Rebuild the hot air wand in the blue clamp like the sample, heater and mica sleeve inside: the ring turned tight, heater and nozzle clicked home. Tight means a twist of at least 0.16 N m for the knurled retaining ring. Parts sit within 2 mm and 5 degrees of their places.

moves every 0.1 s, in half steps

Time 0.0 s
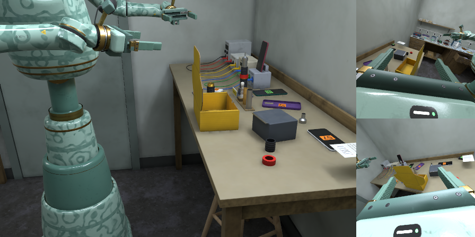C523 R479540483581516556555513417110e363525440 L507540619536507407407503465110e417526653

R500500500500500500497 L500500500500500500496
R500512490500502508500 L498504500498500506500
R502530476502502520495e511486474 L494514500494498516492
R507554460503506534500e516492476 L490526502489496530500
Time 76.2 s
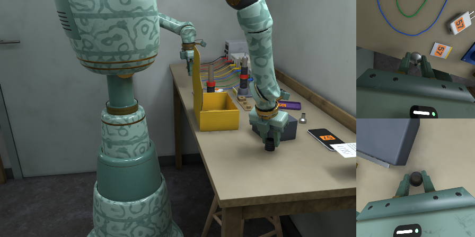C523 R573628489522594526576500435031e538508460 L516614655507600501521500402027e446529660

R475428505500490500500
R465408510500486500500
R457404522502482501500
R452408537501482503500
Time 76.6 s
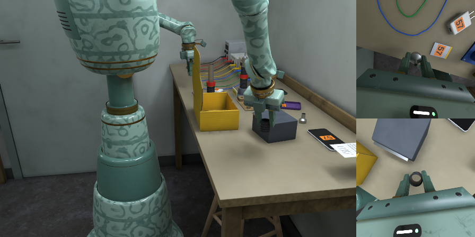C523 R567609491520594528582499443031e531495447 L516614655507600501521500402027e446529660

R452416551501482503500
R453422560501482503500
R452430570502482501500
R452436577500480500500
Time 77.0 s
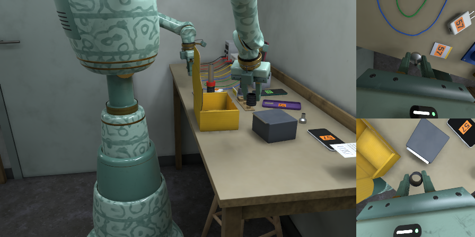C523 R556592503516594531589500455031e525488440 L516614655507600501521500402027e446529660

R456442584499480502500
R456450589501482503500
R457456593502482501500e538508531
R460462596500482500500e550512546
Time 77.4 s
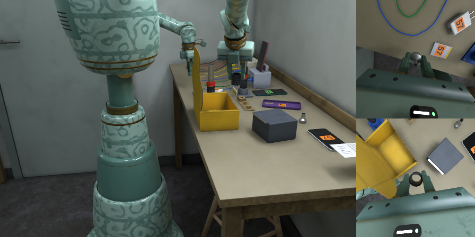C523 R546580522511594533595500468031e530489444 L516614655507600501521500402027e446529660

R464466598500482500500e557516559
R461472599501482503500
R466476603502482501500
R468482605500482500500
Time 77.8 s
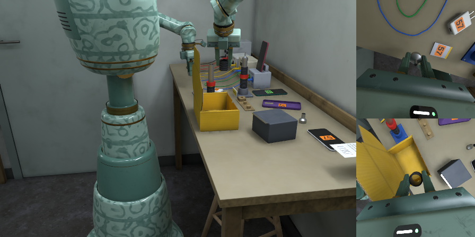C523 R538573544506594534598500482031e543493459 L516614655507600501521500402027e446529660

R470488606500482500500
R474490605500482500500e547512608
R478494606502482501500e537508611
R482500606502482501500
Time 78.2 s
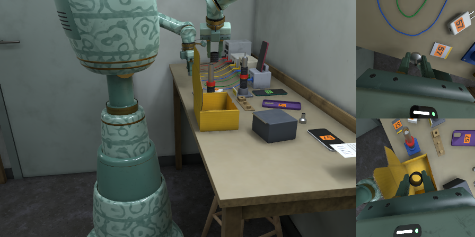C523 R532571567501594534600500496031e553496483 L516614655507600501521500402027e446529660

R487506605500482500500
R495512606501482498500
R511524601503482499500
R524536586502484501500
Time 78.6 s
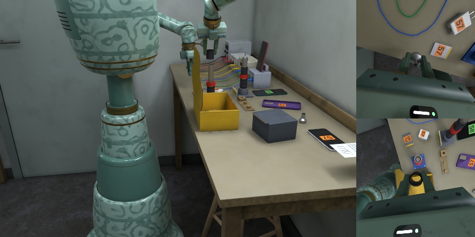C523 R531575591497594533600500510031e555499507 L516614655507600501521500402027e446529660

R525536552502488501500
R520530523503494499500
R511518506501498498500
R504506499
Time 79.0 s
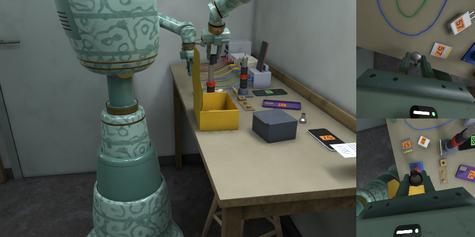C523 R535581599494594534599500516031e554503514 L516614655507600501521500402027e446529660

hold
hold
hold
hold
R495500503
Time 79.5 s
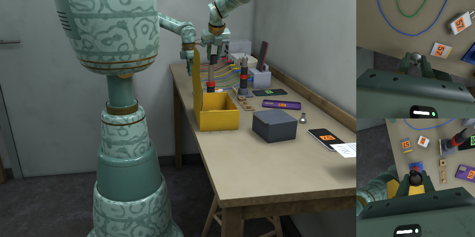C523 R535581599495594534599500516031e554503514 L516614655507600501521500402027e446529660

R491500510
R487498513
R490498511
R494502506
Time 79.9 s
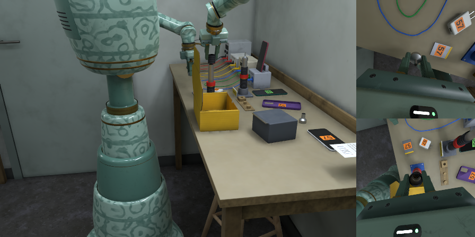C523 R533581601495594533599500516031e553503516 L516614655507600501521500402027e446529660

R497506501
R498508499
R499508497
R499508497
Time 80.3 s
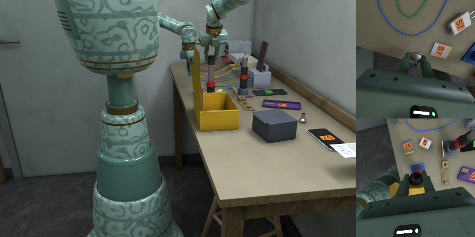C523 R533583601495594534599500516031e553505517 L516614655507600501521500402027e446529660

R500508500
R500506500
hold
hold
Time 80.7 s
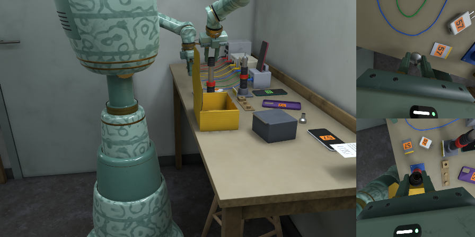C523 R533584601495594534599500516031e552505517 L516614655507600501521500402027e446529660

hold
R498518499
R499538497
R499550497
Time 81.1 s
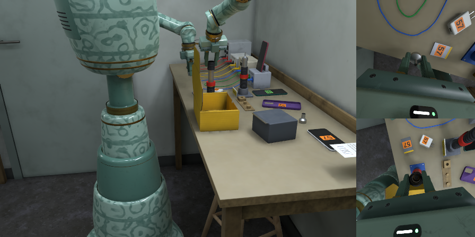C523 R533590601495594534599500516031e551508517 L516614655507600501521500402027e446529660

R501552498
R501550498
R499544497
R499532497
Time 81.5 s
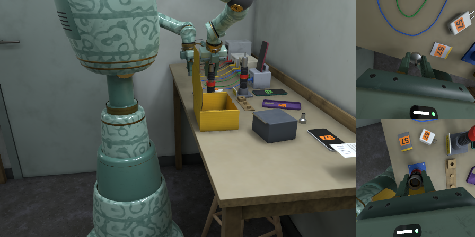C523 R533600601494594534599500516031e548515519 L516614655507600501521500402027e446529660

R501520498
hold
R501502498
hold
hold
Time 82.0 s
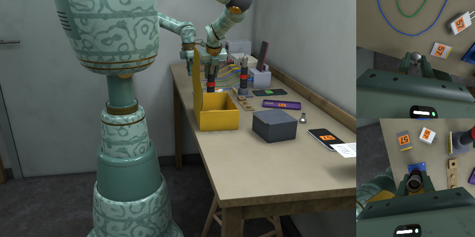C523 R533602601494594534599500515031e547516519 L516614655507600501521500402027e446529660

R499500497500498500520
hold
hold
hold
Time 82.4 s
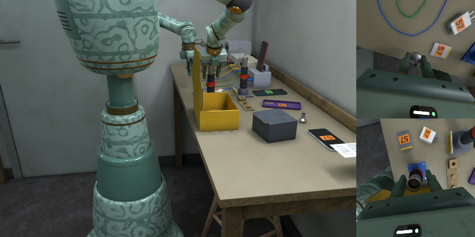C523 R533602601494594534599500516051e547516519 L516614655507600501521500402027e446529660

R499494502 L501496496500502500500
R499478502e508482502 L507484479500506500500
R500458500 L512470456500510500500
R500436500500502500500 L520454433500516500500
